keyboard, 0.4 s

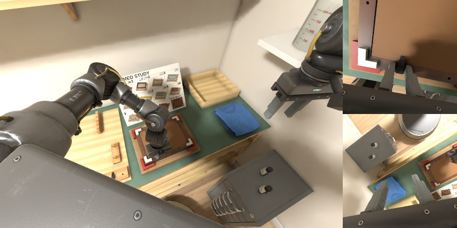R 296 307 243, 0 100 0, -100 0 -8, 50. L -59 712 285, 0 100 0, 91 0 40, 21. Base. Head 20 52. Camera 768, 0 79 62, 100 0 0

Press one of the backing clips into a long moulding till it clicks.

L> r6
